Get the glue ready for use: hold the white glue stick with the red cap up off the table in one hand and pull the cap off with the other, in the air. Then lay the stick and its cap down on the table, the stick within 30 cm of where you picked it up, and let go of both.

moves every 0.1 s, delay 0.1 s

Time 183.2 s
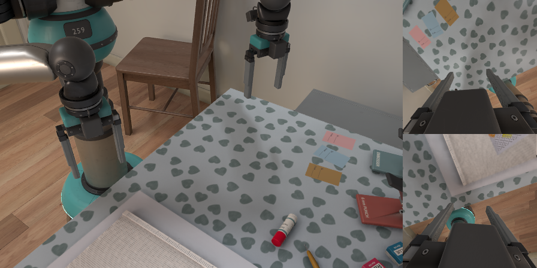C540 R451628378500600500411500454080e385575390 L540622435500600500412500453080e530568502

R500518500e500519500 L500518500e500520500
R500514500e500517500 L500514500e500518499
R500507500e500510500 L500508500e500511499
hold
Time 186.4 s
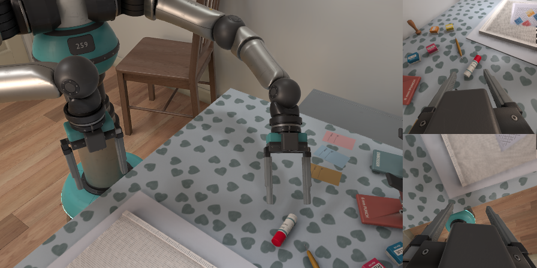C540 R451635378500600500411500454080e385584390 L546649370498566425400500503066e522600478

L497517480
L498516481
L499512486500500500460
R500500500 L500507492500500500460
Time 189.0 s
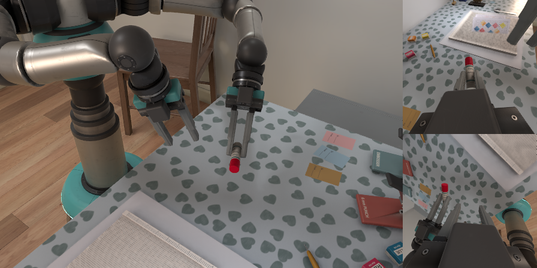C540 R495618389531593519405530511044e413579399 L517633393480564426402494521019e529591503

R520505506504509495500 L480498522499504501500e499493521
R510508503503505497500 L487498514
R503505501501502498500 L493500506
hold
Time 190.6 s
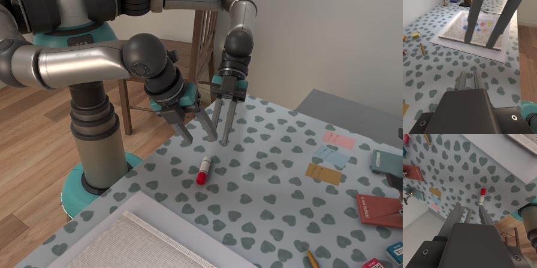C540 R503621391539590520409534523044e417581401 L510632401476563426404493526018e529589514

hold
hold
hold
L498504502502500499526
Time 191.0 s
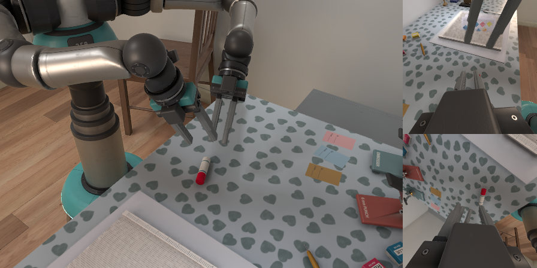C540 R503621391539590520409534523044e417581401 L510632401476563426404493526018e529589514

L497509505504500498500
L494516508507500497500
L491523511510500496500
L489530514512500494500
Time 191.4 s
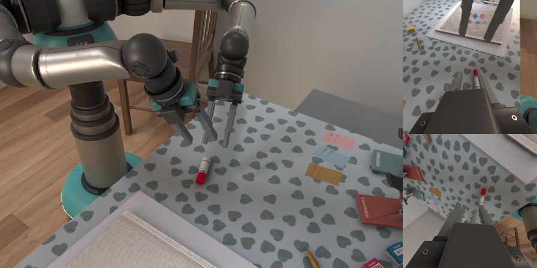C540 R503621391539590520409534523044e417581401 L508637404478570431403495525040e529589513

L488535514514499494500
L490534506513499494500
L493530498511500495500
L496522494
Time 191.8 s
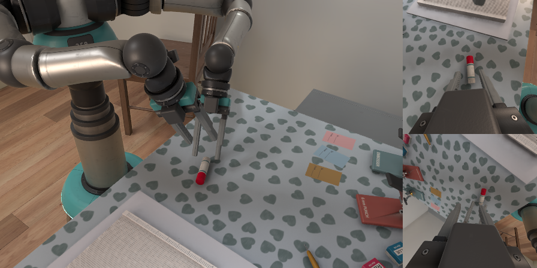C540 R503621391539590520409534523044e417581401 L503652408486583445403499524044e529592507

L498515493502500499474
L499509495
L500504497
L500501499
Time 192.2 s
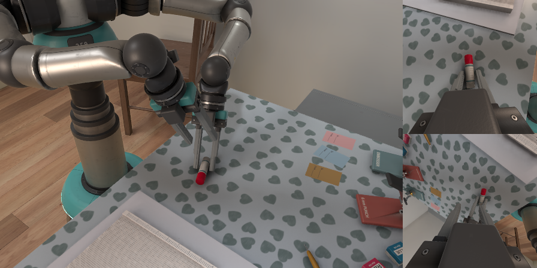C540 R503621391539590520409534523044e417581401 L502657406487585449403500524029e529595501

hold
hold
R500500500501501500500 L500495500
R499500500502501500500 L500489500
R498501499503502500500 L500479500500501500500
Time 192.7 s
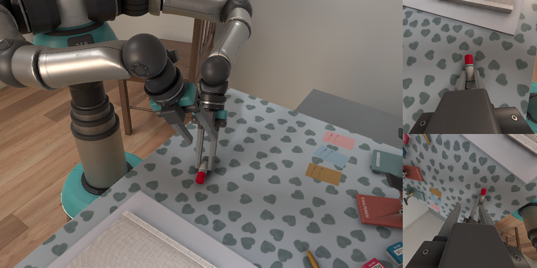C540 R503621391539590520409534524044e417581401 L502656405487585448403500524019e529595501

R498501499505504500500 L500471500500503500500
R498501499507505500500 L502463499500507500500e502484501
R497501499507505500500 L505460498500509501500
R497502499507505501500 L512465495500509501500
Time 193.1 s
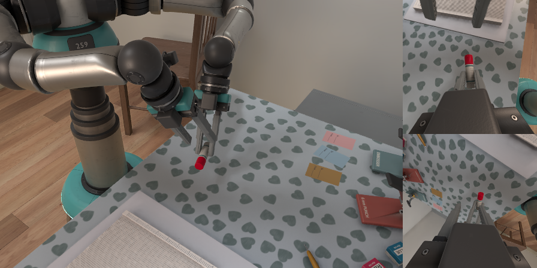C540 R502621391540588525411532532044e416582400 L503643405484585449405500531019e529590502

R499501499506504501500 L516474494500508500500
R500501500504503500500 L515486494500506500500
L511494495
R500500500501501500500 L506498498500501500500
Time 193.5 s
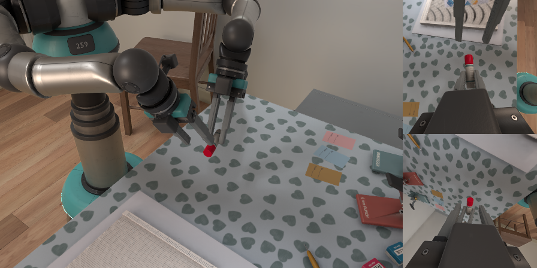C540 R501621391542586530413529539044e416583400 L509633403478585452409500541019e530587500

hold
L501500500
hold
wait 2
R503504502 L500500500500500500490
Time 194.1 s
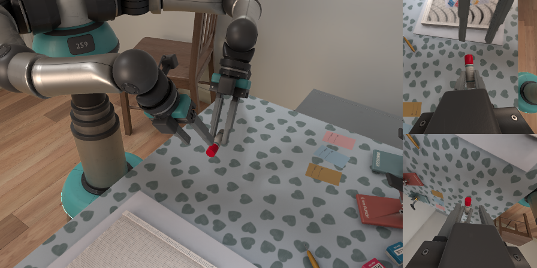C540 R501621391542586530413528540044e416583400 L510633402478585452409500541019e529587499

R507509505499499500500 L500500500500500500490
R512516508 L500500500500500500490
R514520509
R513520508
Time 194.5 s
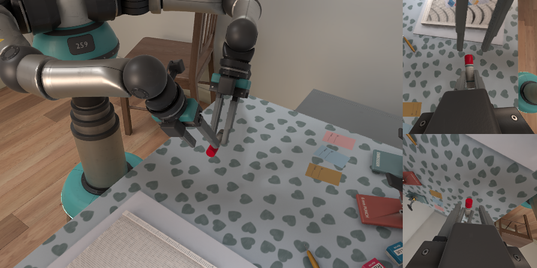C540 R505626393541586530412529539044e418585402 L510633402478585452409500541018e529587499

R509515506500500499460
R505510503500500500460
R502505501499500500461
hold
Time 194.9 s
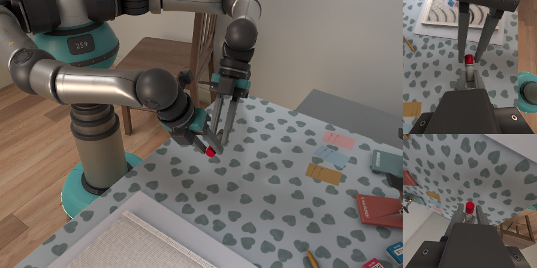C540 R508632395541586530412529539030e422588405 L510633402478585452409500541018e529587499

hold
hold
hold
R499500497 L500500501
R498500494 L501500502
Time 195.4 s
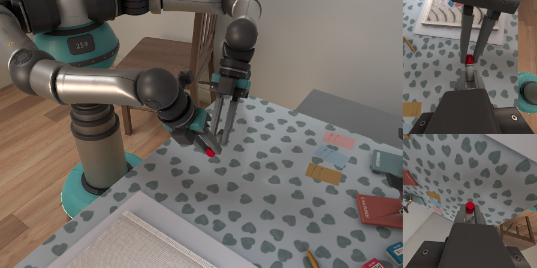C540 R509632395542586529412529538019e422588404 L510633402478585452409500541018e529587499

R496500491 L502501504
R494500487 L503501507
R493500483 L504501509
R496499489 L502499505
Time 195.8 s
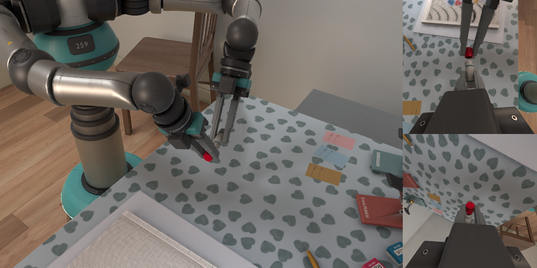C540 R507632391542586529413529539019e421588404 L511633404478585452409500541018e530587500

R496500490 L502500504
R496500491 L501500504
R498500495
hold
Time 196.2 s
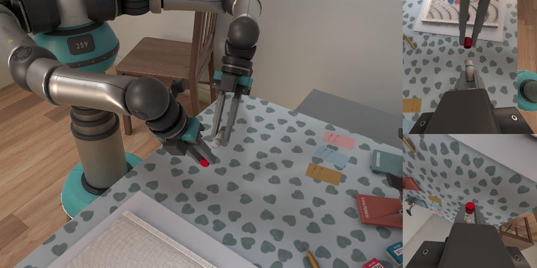C540 R505632387542586529412529538019e422586405 L512633406478585452409500541018e530587503

hold
R496504502501501502509 L502504499500500500509
R492508503502503503500 L505509499
R486514505504505506500 L508517498
R482519508505506508500 L510525497
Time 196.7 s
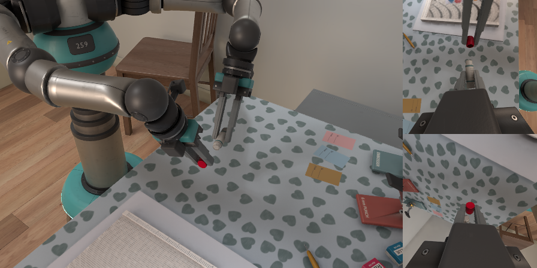C540 R504634388540587529413527541020e420588404 L513635406478585452409500541019e530587503

R481527509506508510500 L510532497
R482532508507509512500 L508534498
R487533506507508511500 L505531499
R493530504506506509500 L503525499
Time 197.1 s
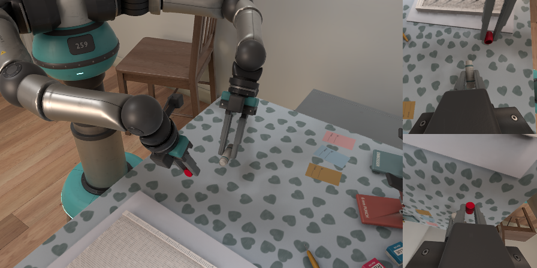C540 R496645391531589533415510552020e416594401 L516648404478585452409499541019e529592501

R497524502503504506500 L501518499e499504498
R499516501 L500513500e500500499
R500510500 L500508501
R500507499 L500505500
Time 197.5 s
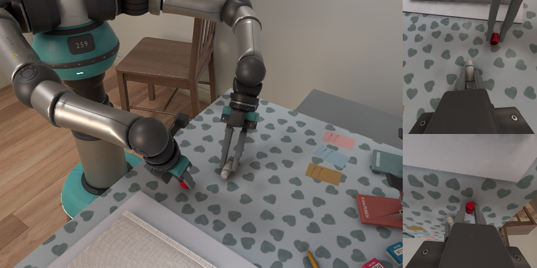C540 R494655393525590536419499558020e420597405 L517657404478585452409500541019e529594500

R500503500
R500501500
hold
hold
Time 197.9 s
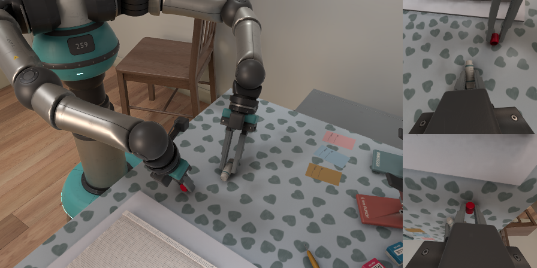C540 R494657393525590536418500558020e420598405 L517658404478585452409500541019e529594500

R500502500 L500502500
R500503500500500500524 L500503500500500500525
hold
hold
hold
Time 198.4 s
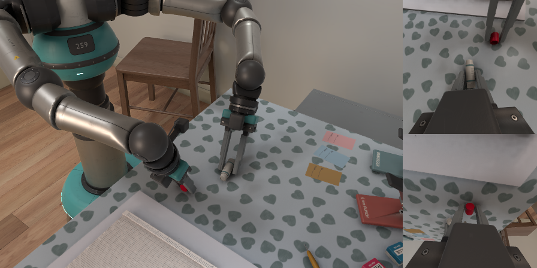C540 R494658393525590536419499558031e421598405 L517658404478585452409500541030e529594500

hold
hold
R500500500 L499500500
R500497499 L500497501
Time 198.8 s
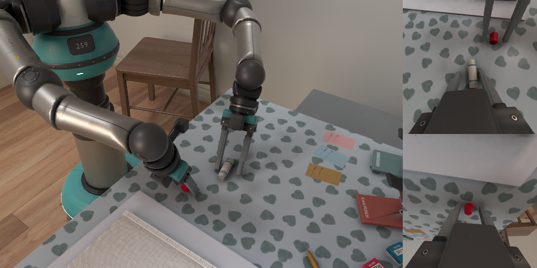C540 R494658393525590536419500558044e421598405 L517658404478585452409500541044e529594500

R499492498 L501492502
R498481497 L503482504
R496471495 L503472507
R495464493 L504464510
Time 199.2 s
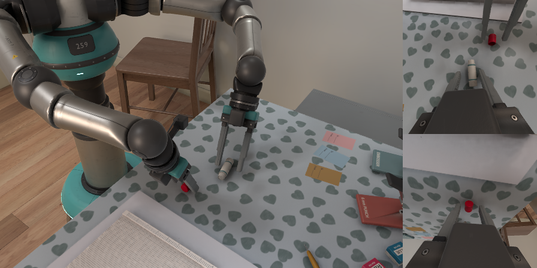C540 R493654392525590536418500558044e420596404 L517655405478585452409500541044e529593502

R495461492 L504462510
R496468493 L503469508
R497479496 L502479506500501500500
R498490499 L501490503
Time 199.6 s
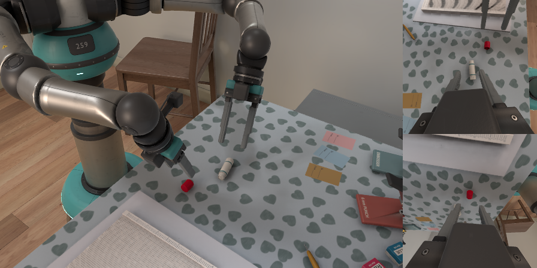C540 R491640389526590536419500558044e418589402 L519641409478585451409500541044e530588506

hold
R500500500
hold
L500500500
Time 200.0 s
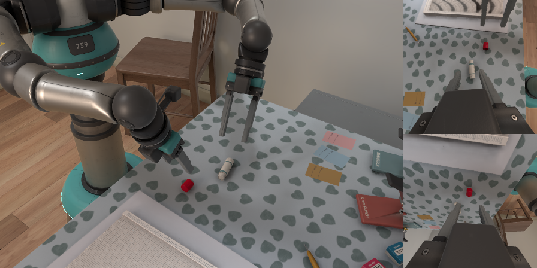C540 R491636388525590536419500558044e418587401 L520637410478585452409500542044e530587507

hold
hold
hold
hold
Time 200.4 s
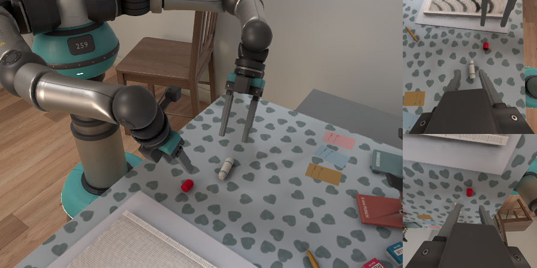C540 R491636388525590536419500558044e418587401 L520637410478585452409500542044e530587507

hold
hold
hold
hold
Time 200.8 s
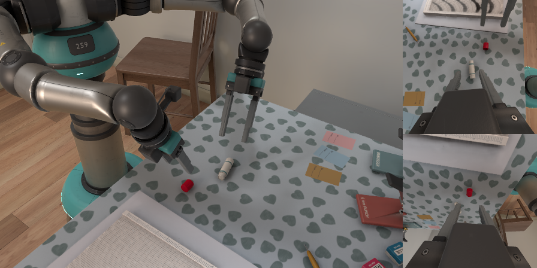C540 R491636388525590536419500558044e418587401 L520637410478585452409500542044e530587507

done
